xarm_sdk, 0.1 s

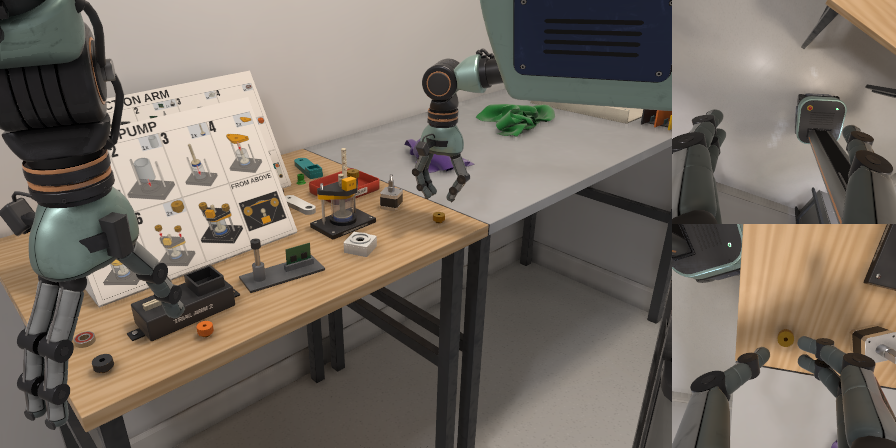R 355 -487 71, 0 0 -100, 98 -18 0, 30, tips 0 -24 145, 12 23 146, -12 23 147. L 376 356 265, 0 0 -100, 0 -100 0, 126, tips 0 75 145, 12 -74 147, -12 -74 147. Base. Camera 4 639 586, 42 -79 -45, -89 -45 -5
right.set_servo_cartesian([355.0, -487.3, 71.3, -179.9, -0.1, 79.5])
right.set_gripper_position(203)
right.move_thumb(0.0, -24.3, 145.3)
right.move_index(11.5, 22.9, 146.3)
right.move_middle(-11.5, 23.0, 146.8)
left.set_servo_cartesian([376.2, 355.7, 265.4, 180.0, 0.1, 0.0])
left.set_gripper_position(850)
left.move_thumb(0.0, 75.1, 145.4)
left.move_index(11.5, -74.1, 146.5)
left.move_middle(-11.5, -74.1, 146.5)
base.move(0.0, 0.0, 0.0)

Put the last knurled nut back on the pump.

right.set_servo_cartesian([354.5, -487.3, 59.3, -179.9, -0.1, 88.0])
right.move_thumb(0.0, -24.1, 146.1)
right.move_index(11.5, 23.0, 146.2)
right.move_middle(-11.5, 23.1, 146.8)
left.set_servo_cartesian([376.1, 355.8, 265.4, 179.9, 0.1, 0.0])
base.move(0.0, -0.1, 0.0)
